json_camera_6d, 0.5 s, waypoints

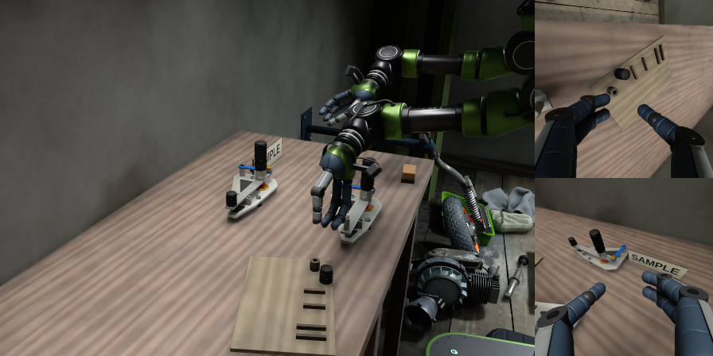R 168 -164 1378, -81 57 12, -15 -41 90, 49, tips 0 -34 145, 12 33 146, -12 33 146. L 113 80 1001, -28 96 -9, -55 -24 -80, 37, tips 0 27 145, 12 -27 146, -12 -26 147. Base. Camera 596, 0 -91 -41
{"right": {"position": [0.168, -0.164, 1.378], "rotation": [-0.564, -0.712, -0.418, -0.152, -0.407, 0.900], "gripper": 0.049, "thumb": [0.000, -0.034, 0.145], "index": [0.012, 0.033, 0.146], "middle": [-0.012, 0.033, 0.146]}, "left": {"position": [0.113, 0.080, 1.001], "rotation": [0.788, 0.171, -0.591, -0.550, -0.236, -0.801], "gripper": 0.037, "thumb": [0.000, 0.027, 0.145], "index": [0.012, -0.027, 0.146], "middle": [-0.012, -0.026, 0.147]}, "base": [0.000, 0.000, 0.000]}

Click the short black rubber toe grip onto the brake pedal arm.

{"right": {"position": [0.168, -0.164, 1.378], "rotation": [-0.565, -0.712, -0.417, -0.152, -0.407, 0.901], "gripper": 0.050, "thumb": [0.000, -0.034, 0.145], "index": [0.012, 0.033, 0.147], "middle": [-0.012, 0.033, 0.146]}, "left": {"position": [0.116, 0.115, 0.988], "rotation": [0.201, -0.369, -0.907, -0.970, -0.202, -0.133], "gripper": 0.037, "thumb": [0.000, 0.028, 0.145], "index": [0.012, -0.026, 0.147], "middle": [-0.012, -0.026, 0.146]}, "base": [0.000, 0.000, 0.000]}
